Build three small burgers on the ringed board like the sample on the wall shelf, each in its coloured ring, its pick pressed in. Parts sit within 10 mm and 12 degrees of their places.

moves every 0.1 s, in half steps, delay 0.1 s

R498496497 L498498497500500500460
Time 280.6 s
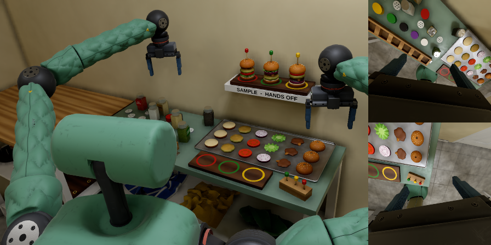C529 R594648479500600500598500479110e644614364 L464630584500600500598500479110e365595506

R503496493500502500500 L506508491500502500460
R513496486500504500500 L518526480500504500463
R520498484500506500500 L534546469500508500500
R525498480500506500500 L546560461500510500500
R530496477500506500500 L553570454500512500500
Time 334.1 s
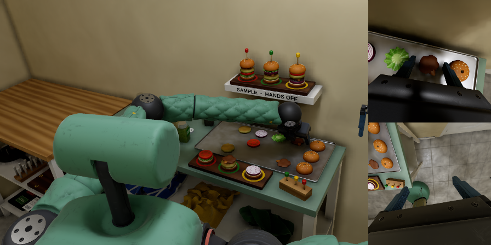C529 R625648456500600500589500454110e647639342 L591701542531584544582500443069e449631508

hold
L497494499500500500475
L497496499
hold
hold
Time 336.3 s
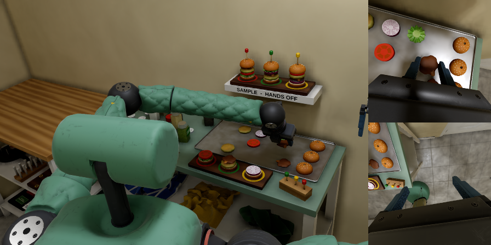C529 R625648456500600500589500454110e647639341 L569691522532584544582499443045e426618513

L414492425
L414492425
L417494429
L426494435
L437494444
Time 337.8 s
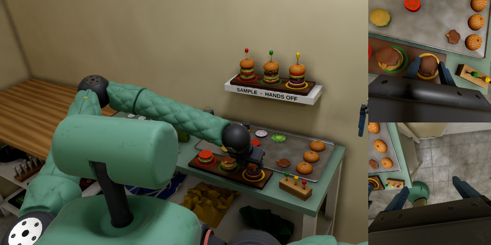C529 R625648456500600500589500454110e647639342 L539692496531584544582499443045e407612515

hold
hold
hold
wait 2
L497474502498500501500
L492452510495500503500
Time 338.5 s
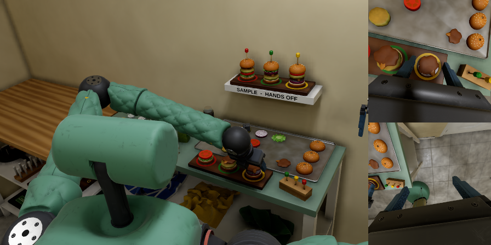C529 R625648456500600500589500454110e647639342 L539692496531584545582500443068e407611515

L481448535488500508500
L470464562480500514500
L464490578473500517500
L462514582471500518500
L462526582470500520500
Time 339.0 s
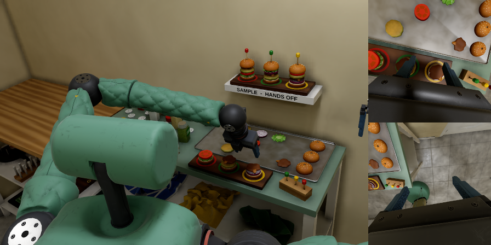C529 R625647456500600500589500454110e647639342 L533685510522593530582500442068e397612515

L462526579472500522500
L461524581472500519500
L461522581474500518500
L465520575479500515500
L471516564484500511500
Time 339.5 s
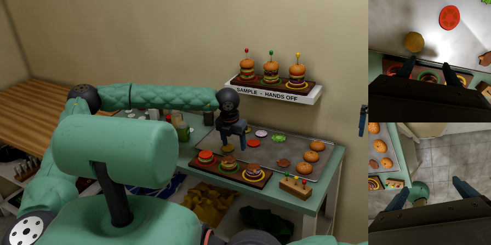C529 R625648456500600500589500454110e647639341 L523692532504600505582499442068e395622518

L477512548
L486506532498500504500
L493502515
hold
L497498499502500499500
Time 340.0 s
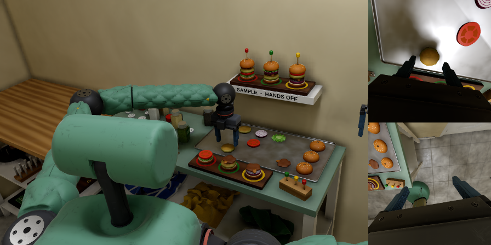C529 R625648456500600500589500454110e647640341 L520695541500600499582500442068e395624518

hold
L497500499
L499516498e516510501
L499532498
L499534498
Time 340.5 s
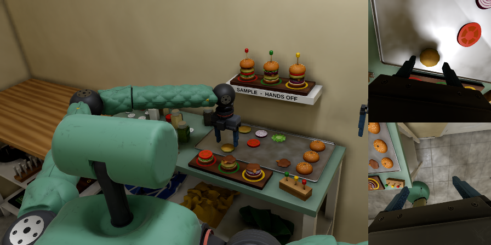C529 R625648456500600500589500454110e647640341 L520697541500600500582500442068e396625518

L497524499
L497510499
hold
hold
L498496497500500500481
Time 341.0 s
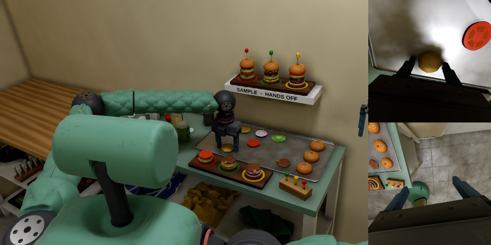C529 R625648456500600500589500454110e647640341 L520702541500600500582500442068e396627519

hold
hold
L497498499
hold
hold
hold
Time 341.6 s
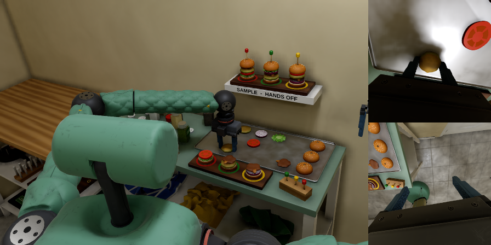C529 R625648456500600500589500454110e647640341 L520702541500600500582500442051e396627519

L497498499500500500496
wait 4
L495474496
L489450491
L471434476
L450438459
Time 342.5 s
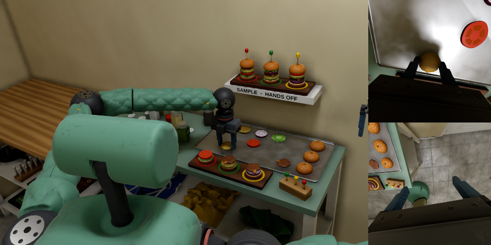C529 R625648456500600500589500454110e647640341 L517694539500600500582500442051e392623518

L433456444e441474492
L425476440
L430490444
L441494453
L456496465
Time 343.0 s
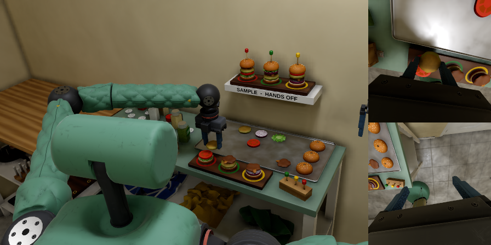C529 R624647456500600500589500454110e647639341 L501688527500600501582500442051e374618515

L469496476
L484496487
L494498495
hold
hold
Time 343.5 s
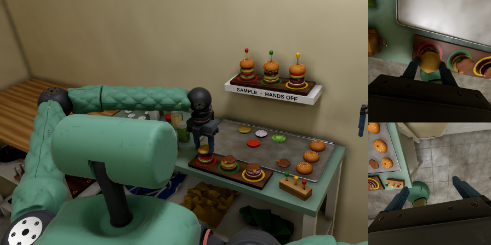C529 R625648456500600500589500454110e647640341 L496688523500600500582500442051e371618515

L499506498
L498516497
L496516498
L497508499502500499518
hold
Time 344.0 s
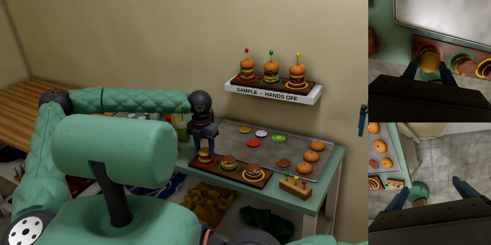C529 R625648456500600500589500454110e647640341 L496691523500600500582500442051e370620515

hold
hold
hold
hold
L501472502e512488499
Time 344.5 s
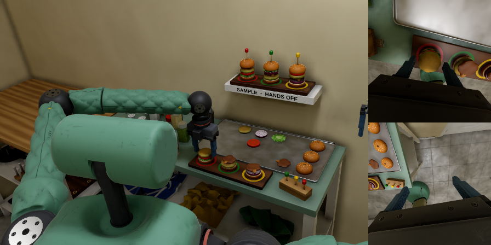C529 R625648456500600500589500454110e647640341 L496692523500600501582500442069e371620515

L512450506503500498500e516480499
L539446522510500493500e536482502
L566462539516500489500e555488506
L584488551520500486500e567500509
L590508557523500484500e574516512
